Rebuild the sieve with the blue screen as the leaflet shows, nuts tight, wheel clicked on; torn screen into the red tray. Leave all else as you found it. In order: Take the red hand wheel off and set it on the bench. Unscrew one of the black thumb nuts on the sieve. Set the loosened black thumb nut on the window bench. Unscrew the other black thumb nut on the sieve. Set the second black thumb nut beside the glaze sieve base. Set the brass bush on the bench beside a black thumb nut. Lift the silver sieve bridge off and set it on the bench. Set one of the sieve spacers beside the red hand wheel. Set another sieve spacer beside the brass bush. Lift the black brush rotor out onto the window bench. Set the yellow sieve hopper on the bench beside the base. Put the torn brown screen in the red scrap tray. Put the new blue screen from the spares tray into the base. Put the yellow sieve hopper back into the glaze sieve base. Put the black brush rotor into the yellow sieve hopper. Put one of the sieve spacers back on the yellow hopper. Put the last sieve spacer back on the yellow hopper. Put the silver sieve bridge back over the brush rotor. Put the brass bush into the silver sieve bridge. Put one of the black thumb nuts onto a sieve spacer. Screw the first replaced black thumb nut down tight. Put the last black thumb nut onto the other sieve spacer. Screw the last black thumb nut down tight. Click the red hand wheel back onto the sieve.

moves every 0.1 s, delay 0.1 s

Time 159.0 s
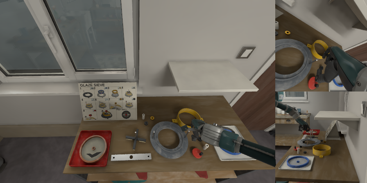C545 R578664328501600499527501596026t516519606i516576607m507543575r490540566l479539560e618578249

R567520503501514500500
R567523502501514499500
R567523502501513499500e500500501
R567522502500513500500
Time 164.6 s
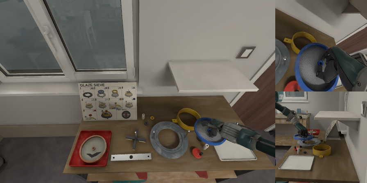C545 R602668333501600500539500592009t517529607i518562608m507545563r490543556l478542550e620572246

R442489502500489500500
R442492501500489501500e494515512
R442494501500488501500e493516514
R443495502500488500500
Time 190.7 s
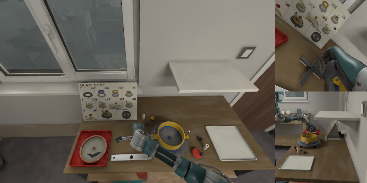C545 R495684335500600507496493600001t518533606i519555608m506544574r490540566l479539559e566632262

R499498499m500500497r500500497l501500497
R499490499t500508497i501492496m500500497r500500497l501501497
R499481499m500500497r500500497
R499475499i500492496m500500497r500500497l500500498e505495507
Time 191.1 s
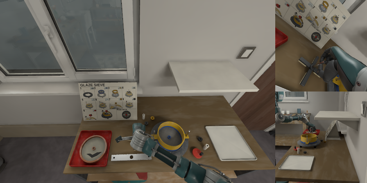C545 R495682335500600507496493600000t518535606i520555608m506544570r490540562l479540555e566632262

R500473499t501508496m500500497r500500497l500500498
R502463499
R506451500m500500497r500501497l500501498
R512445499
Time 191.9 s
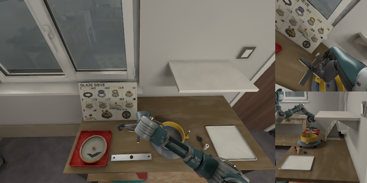C545 R502651335500600507496493600000t518535606i519555608m506544564r490541557l479541552e575625268

R550489498r500502499e543479483
R556499498e548474475
R556500499e547470474
R555500499e545466473
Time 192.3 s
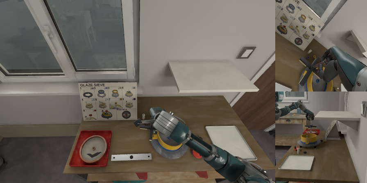C545 R524645335500600507496493600000t518535606i519555608m506545563r490543556l478541551e595614260

R554503499e541464472
R551512499e535465472
R544521498e526471476
R527522498
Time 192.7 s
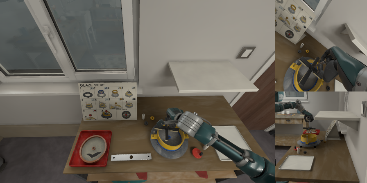C545 R545648335500600507496493600000t518535606i519555608m506545563r490543556l478541551e608601250

R510518499
R500511500
R498505499
R499501499
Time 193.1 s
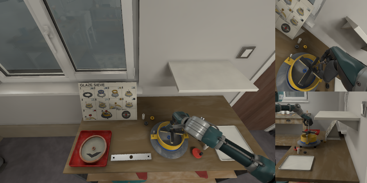C545 R550654335500600507496493600000t518535606i519555608m506545563r490543556l478541551e609601248

hold
hold
hold
R498510499
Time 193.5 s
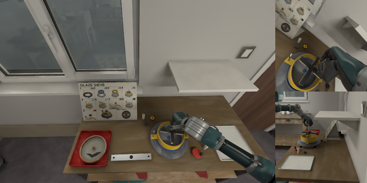C545 R550655335500600507496493600000t518535606i519555608m506545563r490543556l478541551e609601247

R498521500
R498528499
R499527499
R499523499
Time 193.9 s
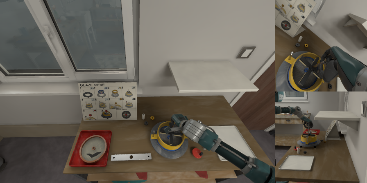C545 R550662335500600507496493600000t518535606i519555608m506545563r490543556l478541551e607604247

R499518500
R499511500
R499505499
hold
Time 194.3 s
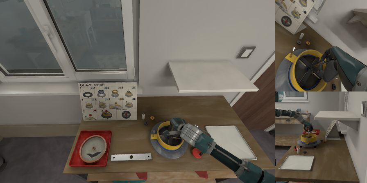C545 R550670336500600507496493600000t518535606i519555608m506545563r490543556l478541551e604608246

hold
R499499499
hold
hold
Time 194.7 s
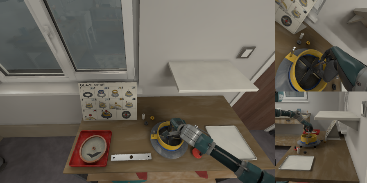C545 R550670335500600507496493600000t518535606i519555608m506545563r490543556l478541551e604608246

R499500499
R500501499
R501503499
R500504499
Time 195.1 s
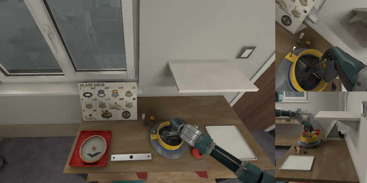C545 R550671335500600507496493600000t518535606i519555608m506545563r490543556l478541551e604608245

R499504499
R498504499
R499504499
R499504499
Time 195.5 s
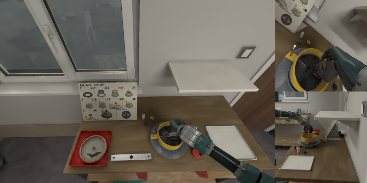C545 R550673335500600507496493600000t518535606i519555608m506545563r490543556l478541551e604609245

R500503499
R500502499
R500499499
hold
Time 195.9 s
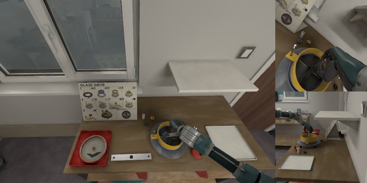C545 R550674336500600507496493600000t518535606i519555608m506545563r490543556l478541551e603609245

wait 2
R499499499
hold
Rt501504498i500496498
Rt500500499i500499500
R500498499t500499500i500501500
Rt500498500i500502500
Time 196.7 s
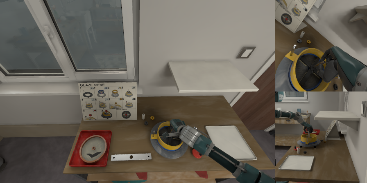C545 R550674336500600507496493600001t518534606i519555608m506545563r490543556l478541551e603609245

R500498499t500497500i500502500
R499498499t500497500i500503500
R499491499t499492501i499510500m500499504r500498503l500500502
R498481499t499493500i499511499m500499507r500497504l500499503
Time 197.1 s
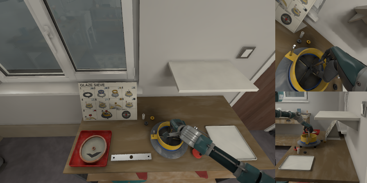C545 R550673336500600507496493600005t518531606i519558609m506545563r490543556l478541551e604609245

R498472499t499496500i498508499m500498507r500498507l501498506
R499468499m500500506l501498505
R499473499m500500504r500499503l500500503
R499485499m500501503r500500502l500500502
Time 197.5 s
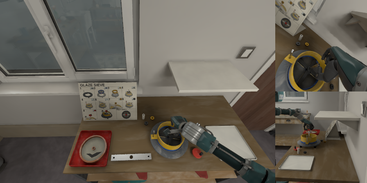C545 R550662336500600507496493600016t517525606i517568608m506543572r490541563l479539557e607604246

Rr500500502l500500502
Rr500500502
Rr500500502
hold
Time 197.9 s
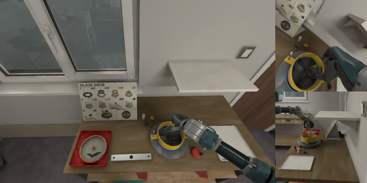C545 R550660336500600507496493600016t517525606i517568608m506544574r490540566l478539559e607604247

Rt501498504i500504506m500500505
Rt501488513i500516515m499504523
Rt502475517i502528516m498523542
Rt500468512i506528510m499554544
Rt498475504i506520502m499556528
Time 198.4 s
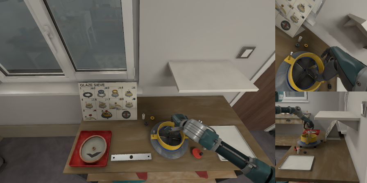C545 R550660336500600507496493600064t519502624i519596625m504565617r490540566l478539559e607604247

Rt497487499i505510499m502537508
Rt497495499m502517500
hold
Rt499501501i500498501m501500500
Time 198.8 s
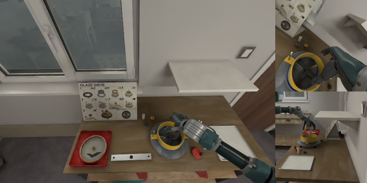C545 R550660336500600507496493600096t515488623i524606624m506604625r490540566l478539559e607604247

R492494506t500511501i500491501m500491500
R482487516499501500500t500511501i500485501m500488500
R472491527498501500500t500513501i500488500m500488500
R465506534i500490500m500488500
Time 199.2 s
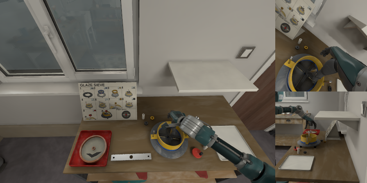C545 R544657342500600505497495600079t515499625i524592625m506594625r490540566l478539559e602609253

R461519537499500500500i500488500m500488500
R461523537499500499500t500502498i500488500m500488500
R462523537499500499500t500507499i500489500m500488500
R462523537499500500500t500510500i500495500m500493500e457513535
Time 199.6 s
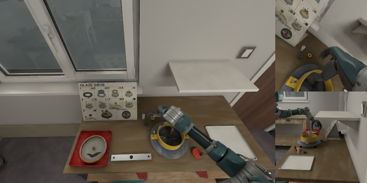C545 R531664355500600503497497600061t515505625i524580625m506581625r490540566l478539559e589617264

R461523537t500511500i500495500m500495500e456508534
R462523538500501500500t500511500i500496500m500496500
R464526535499501500500t500501500i500497500
R467531532t501506499i500494499m500494499r500500498l500500499
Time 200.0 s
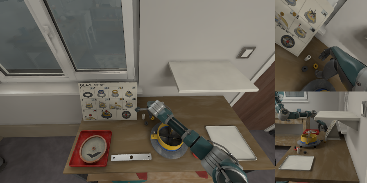C545 R516674370500600501497499600041t515518625i524573626m506573625r490540566l478539559e571622277

R476530523500500500500t500503500i500499500m500499500r499500500l501500500
R488525511t500506499i500498499m500498499r500500499
R498516503t500501500i500502500m500502500r500500501l500500501
R500508499m500502500
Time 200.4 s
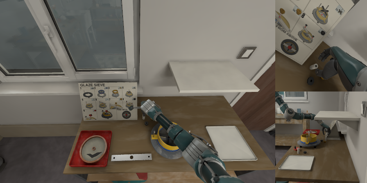C545 R508686378500600500497500600033t515522624i524570625m506570625r490540565l479539559e555622285

hold
hold
R500500499
R500500499
hold
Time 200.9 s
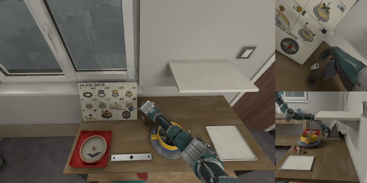C545 R508686378500600500497500600036t515521624i524572625m506572625r490540566l478539560e555622285

R500501499t500503500i500498500m500497500
R499506499t500504500i500496500m500496500
R499512499t500504500m500496500
R499516498t500504500i500496500m500496500
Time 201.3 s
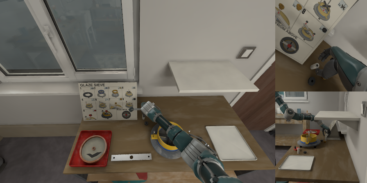C545 R508688378500600500497500600030t515524624i524569625m506569625r490540566l478539560e554622285

R500516498t500503500i500496500m500496500
R499511498t500503500m500496500
Rt500503500i500496500m500496500
R499501499t500503500i500496500m500496500
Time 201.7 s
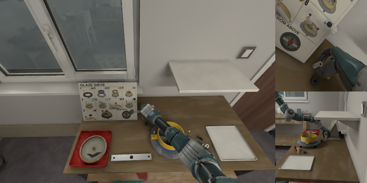C545 R508694378500600500497500600022t515528624i524565625m506565625r490540566l478539560e552623285

Rt500504500i500496500m500495500
R499501499i500496500m500495500
R499501499t499499500i500496500m500498500
Ri500496500m500501500
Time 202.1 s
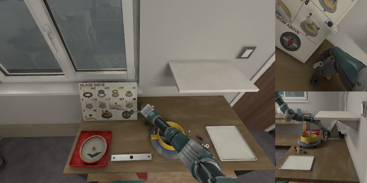C545 R508694378500600500497500600015t516530624i524560625m506560626r490540566l478539560e552623285

Rt500501500i500499500m500499500
Rt501508499m500497499r500500499l501500499
Rt501513497i499498499m500494498r500500497l501500497
Rt501510497m500495498
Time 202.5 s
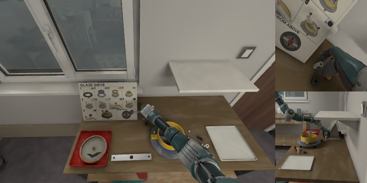C545 R508695378500600500497500600014t515531624i524559625m506560626r490540565l479539559e551623285

R500493499t501509497i499496498r500500497
R500484499m499494498r500500497l501500498
R501470495l501500498
R502460489t500509498r500500497l500500498e523497497
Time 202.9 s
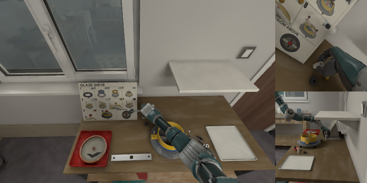C545 R508691378500600500497500600013t516531624i523559625m506560626r490540562l479539556e553623284

R505457479r500500497l500500498
R509462469t500510497m500494497l500500498
R511467461499500500500t500512497i499496499m500493497r500501497l500501498
R512468459t501513496i499495499l500501498
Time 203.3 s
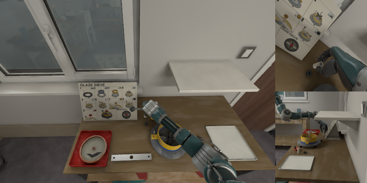C545 R512673367500600501498499600013t516531624i523559625m506559625r490540558l479540553e567623278

R512468459m500493497
R512469460t500513496r500501499l500501499
R511469460l500501499e529493483
R512469460
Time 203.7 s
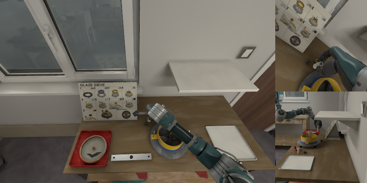C545 R517660351500600501498499600012t516532624i523559625m506560625r490541557l478541551e579622269

R512472459r499501499
R512478458
R509490467
R505504481
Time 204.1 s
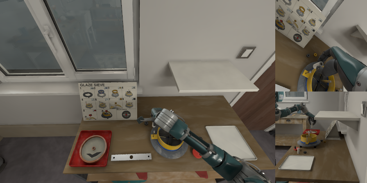C545 R522651337500600501498499600012t516532624i523559625m506560625r490542556l478541551e586620264

R501510494
R499508498t499508498i500497499m500494498r500501500
R499503499
Rm500494497
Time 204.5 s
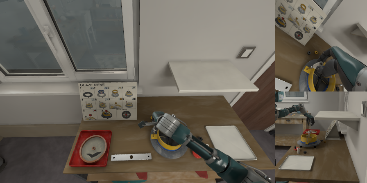C545 R523654334500600500498500600013t515531624i523558625m507560626r490543556l478542551e589620259

hold
hold
R498504499
R498508498
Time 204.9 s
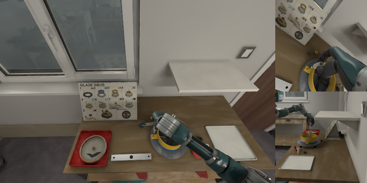C545 R523655334500600500498500600013t515531624i524558625m507560625r490543556l478542551e589620260

R498508498
R499504498
R499502499t501509497
hold
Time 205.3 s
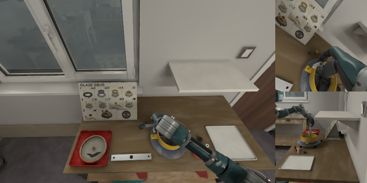C545 R522657334500600500498500600013t515531624i524558625m507560625r490543556l478542551e588620259

hold
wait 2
R499500499
R498502499
R498504499
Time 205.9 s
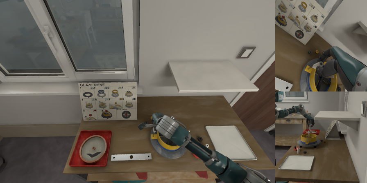C545 R522658334500600500498500600013t515531624i524558625m507560625r490543556l478542551e588620259

R499505499
R499505499
R499505499
R499506499
